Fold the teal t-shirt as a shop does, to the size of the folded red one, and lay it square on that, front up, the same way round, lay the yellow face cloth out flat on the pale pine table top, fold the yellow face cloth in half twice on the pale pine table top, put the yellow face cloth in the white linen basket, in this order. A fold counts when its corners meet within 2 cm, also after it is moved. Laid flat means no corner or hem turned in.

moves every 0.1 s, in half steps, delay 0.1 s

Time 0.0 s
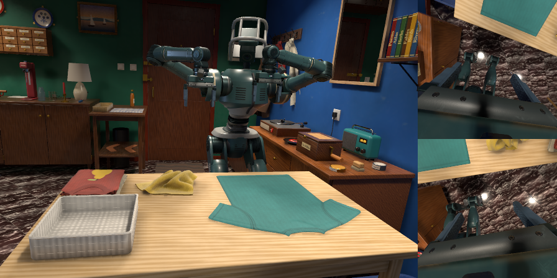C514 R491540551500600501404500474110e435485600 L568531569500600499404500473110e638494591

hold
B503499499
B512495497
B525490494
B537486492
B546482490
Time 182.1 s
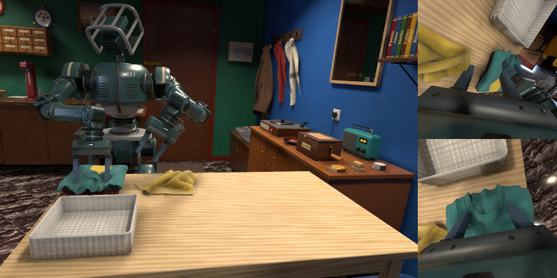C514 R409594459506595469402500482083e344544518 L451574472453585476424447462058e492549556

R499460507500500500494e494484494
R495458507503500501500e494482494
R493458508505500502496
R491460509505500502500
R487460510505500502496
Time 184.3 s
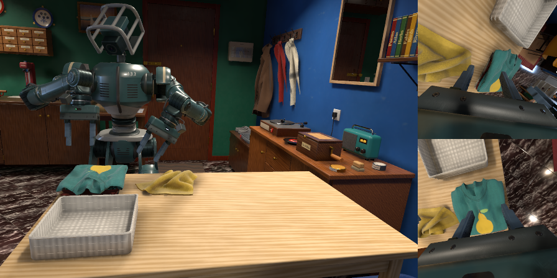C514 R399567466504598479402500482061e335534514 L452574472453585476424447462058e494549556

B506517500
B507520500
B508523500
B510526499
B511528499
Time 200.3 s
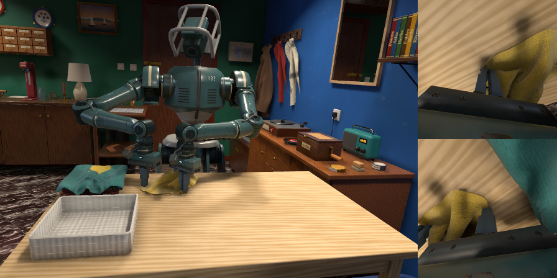C514 R446610489500600500404500527000e378548522 L484608479500600500418500557006e545552522

R500488500
R500482500
R500482500
R499484498
hold
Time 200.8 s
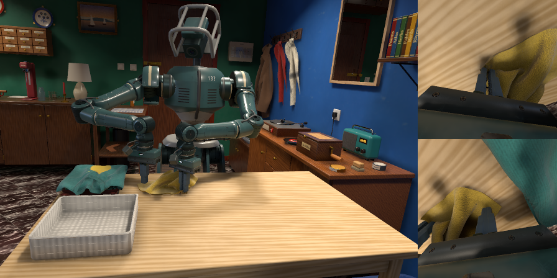C514 R445606489500600500404500527000e378546522 L484608479500600500418500557006e546552522

hold
L500500500
hold
R500500500
hold
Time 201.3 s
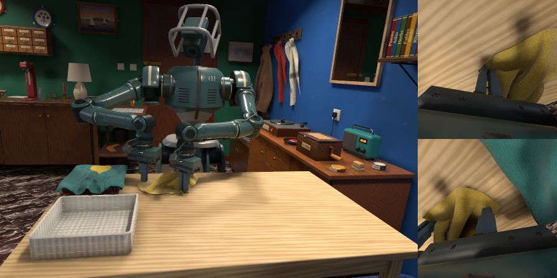C514 R445605489500600500404500527000e377546521 L484608479500600500418500557006e546552522

hold
R500500500500500500540
R502502499500500500540
R503502501500500500540
R504502503500500500540
R505502502
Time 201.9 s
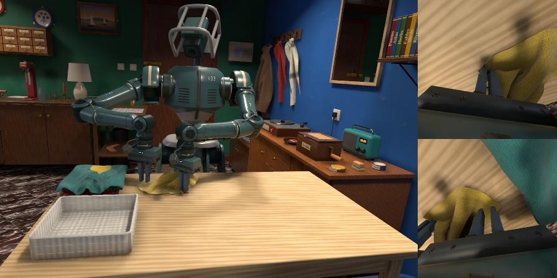C514 R446605489500600500404500527024e378546521 L484608479500600500418500557006e546552522

hold
R503502501
hold
hold
hold
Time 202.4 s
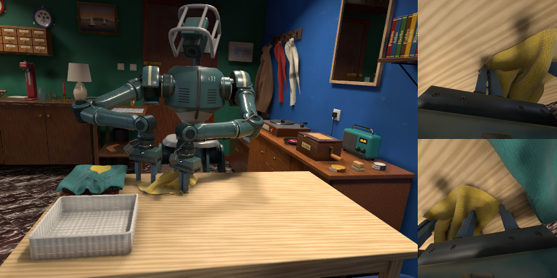C514 R447606490500600500404500527050e378546521 L484608479500600500418500557006e546552522

R500506500
R500514500
R501516502
R500512500
R502508499
R502506499
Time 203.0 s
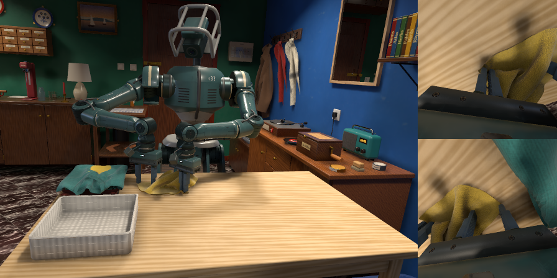C514 R447608490500600500404500527050e379548521 L484608479500600500418500557006e546552522

R500506500
R500506500
R500506500
R500508500
hold
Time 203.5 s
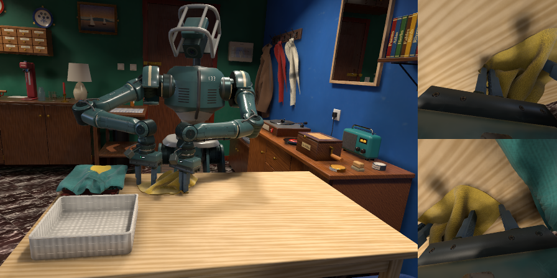C514 R447610490500600500404500527050e379548521 L484608479500600500418500557006e546552522

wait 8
R500508500
R500508500500500500492
R502506499
hold
hold
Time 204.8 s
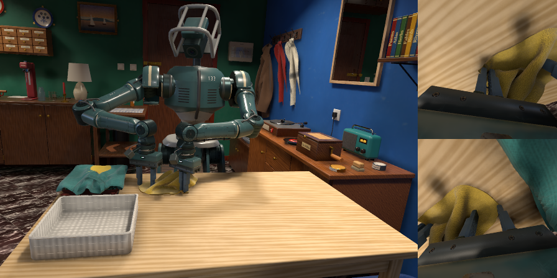C514 R447610490500600500404500527042e379548521 L484608479500600500418500557006e546552522

R500508500500500500494
hold
hold
R500506500
R500506500501500502493
hold
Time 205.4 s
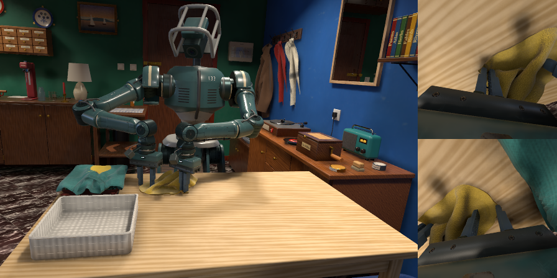C514 R447610489500600499404500527033e379548521 L484608479500600500418500557006e546552522

R500508500
hold
R501506502502500499494
hold
R498508501
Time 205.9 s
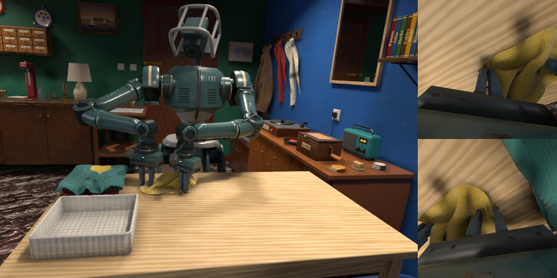C514 R448610489500600500404500527024e379548521 L484608479500600500418500557006e546552522

hold
R498508501500500500493
R500508500
hold
hold
R500506500501500502494
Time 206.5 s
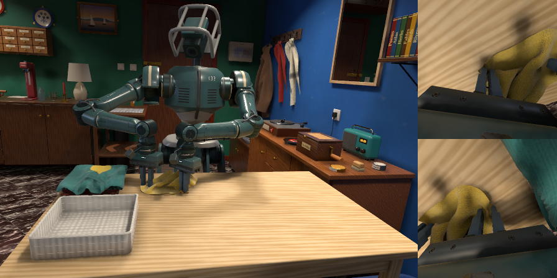C514 R448610489500600499404501527018e379548521 L484608479500600500418500557006e546552522

hold
hold
R498508501
R500508500500500500495
hold
hold
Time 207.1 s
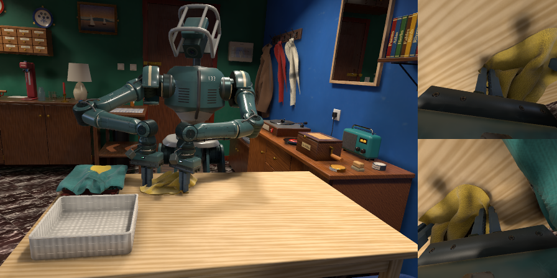C514 R448610489500600499404500527006e380548520 L484607479500600500418500557006e546552522

hold
hold
hold
R498506501
hold
hold
hold
R500508500
hold
hold
hold
hold
hold
R498506501
hold
hold
hold
R498508501
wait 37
R498504501
R501502502 L502498499
R501498502500498500500 L504494500
R501492502 L507490501498498501500
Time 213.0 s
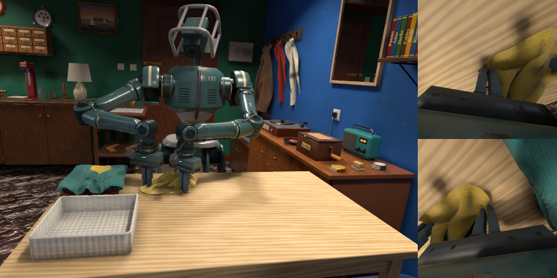C514 R448610489500600499404500527006e380548520 L484607479500600500418500557006e546552522

R501486502497496499500 L508484502497498502500
R501480502497494499500 L508480502496498500500
R504476503497494499500 L513476502496498500500
R504472503497494499500 L516472505497498502500
R505466504496492500500 L518466508497498502500
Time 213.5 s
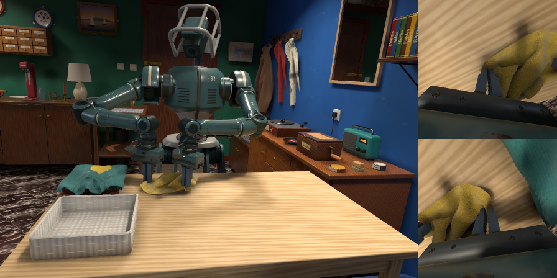C514 R449605490501600497403501523006e379547520 L486603480499600497417501555005e550551522

R507460505496492500500 L518460508497496502500
R508456507496490500500 L521458509495496503500
R509454509495488498500 L523454512494496501500
R512452509493488499500 L525452516492494502500
R512450509493486499500 L525450516493494504500e536492507
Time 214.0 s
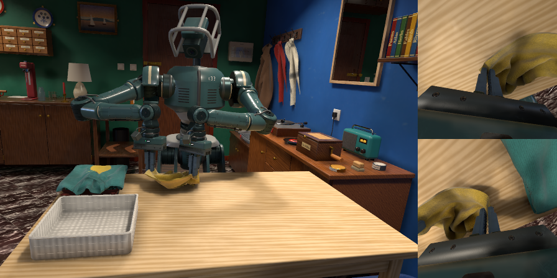C514 R451593492502600492401503512006e379542519 L493590483497600491415502552005e561547522

R516446512493484499500 L526448518493494504500e533492507
R517446514493484499500 L526446522492494502500e539474504
R518446513493486499500 L527444524492496502500e542458502
R519444514493486499500 L525444525495496503500e539460504
R520446516493484499500 L525448525495494503500e537454505
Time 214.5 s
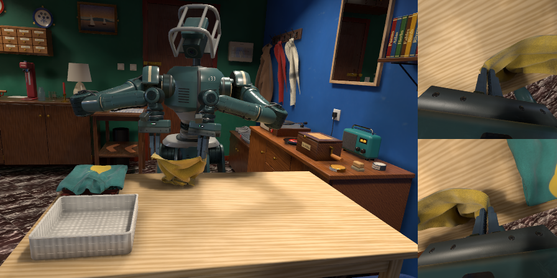C514 R455578495504599485400504498006e381537515 L500575489494598483412503548005e572539524

R519446514492484498500 L526448527493494504500e539454508
R520450516492484498500 L527448528492496502500
R521452518493486499500e515468482 L525452528492496502500e531464510
R520454516491484500500e512456484 L524456526493494504500e535456513
R519456514490482499500e511462487 L525458528495494503500e532464516
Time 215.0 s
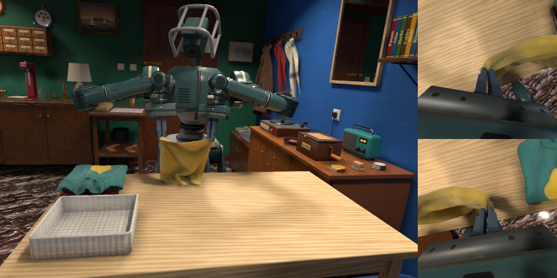C514 R460565499508598479401505485006e384532512 L506562496492597476410504543005e580530526

R519460514490482499500e510462490 L525458528493494504500
R519462514490482499500e509462491 L524460526492494502500
R520462516490480499500e509466491 L524462526492494502500
R520462516490480499500 L522464527490494503500e529468518
R520462516490480499500 L523464529491494505500e531458526
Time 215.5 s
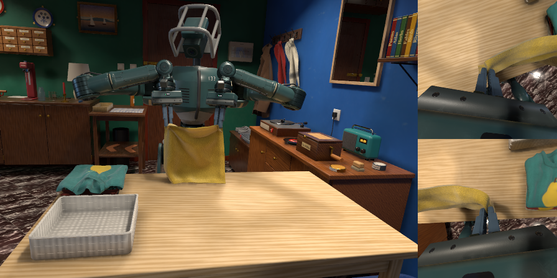C514 R466553503513595472406503467006e387521509 L512551503491595469408504538005e588523530

R520464516490480499500 L522466531493494504500e530466525
R520468516490480499500 L521468530492494502500e523474521
R519470514490482499500 L519470526492494502500e520482519
R517476514493484499500 L518474524495496503500e514488517
R516478512493486499500 L515478523495496503500e516490516
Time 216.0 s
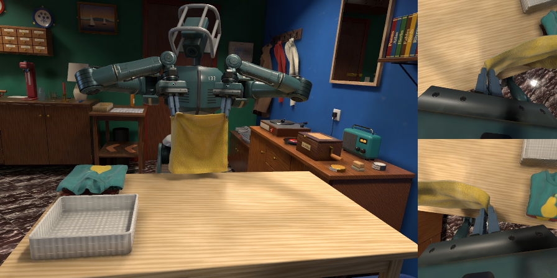C514 R472543508521591465414500449006e392515506 L519541512490591460405503532005e596514538

R513482511493488499500 L512484521495496503500e513488516
R512486509495490498500 L511486517497496502500e510490513
R510488506496492497500 L509488511
R507492505497494499500 L506492510498498501500
R505494504498496501500 L504494507
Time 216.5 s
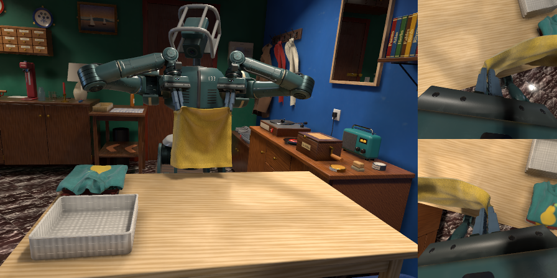C514 R475539510526589463419498441006e394512505 L522537517489589456404502529005e599512541

R504496503498498501500 L502496503
L501498502
hold
hold
hold
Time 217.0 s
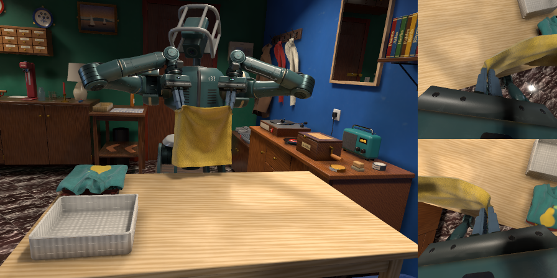C514 R476538511526589462420497440006e395512504 L522536518489589456404502529005e599512541

hold
hold
hold
hold
hold
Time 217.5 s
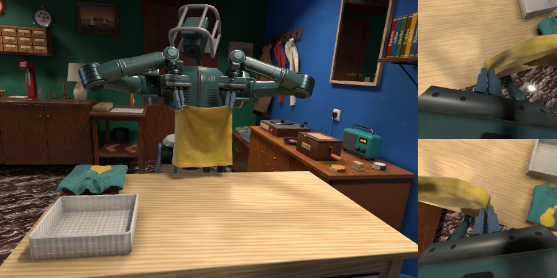C514 R476538511526589462420497440006e395512504 L522536518489589456404502529005e599512541

hold
hold
hold
hold
hold
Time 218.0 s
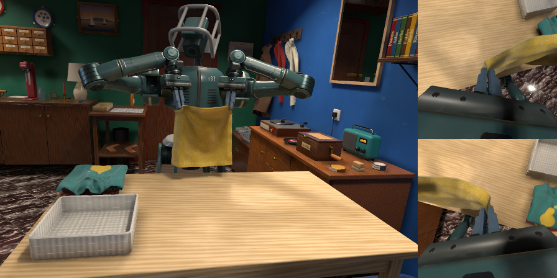C514 R476538511526589462420497440006e395512504 L522536518489589456404502529005e599512541

hold
hold
hold
hold
hold
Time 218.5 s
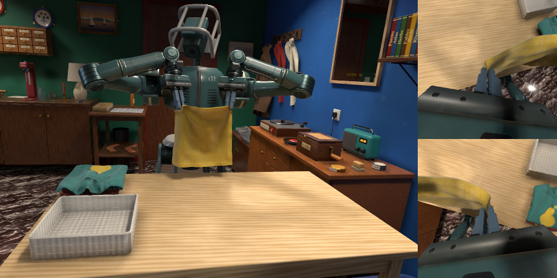C514 R476538511526589462420497440006e395512504 L522536518489589456404502529005e599512541

hold
hold
hold
hold
hold
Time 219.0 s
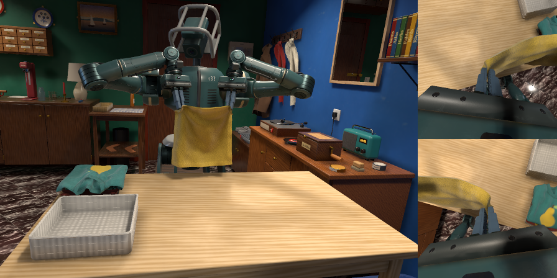C514 R476538511526589462420497440006e395512504 L522536518489589456404502529005e599512541

hold
hold
hold
hold
hold
hold
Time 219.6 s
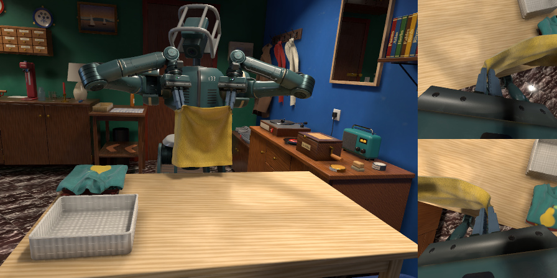C514 R476538511526589462420497440006e395512504 L522536518489589456404502529005e599512541

R500502500 L500502500
R500504500 L502506499
R498508501503498501500 L502510499
R498514501 L500512500502500499500
R500518500504500503500 L500516500504500500500
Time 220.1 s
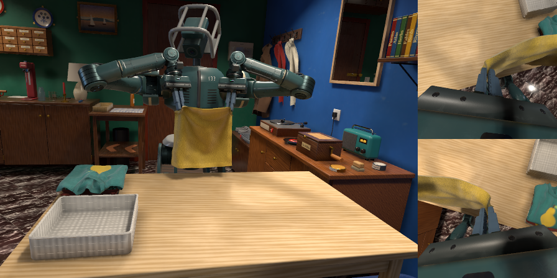C514 R475540511526590464421498439006e395513504 L522538517489589456404503529005e600513541

R500522500504498503500 L500522500506502499500
R499526498506498503500 L502526499506502499500
R499530498506498503500 L502530499508502498500
R499534498506498503500 L502536499508502498500
R499540498507498505500 L503540496508500498500
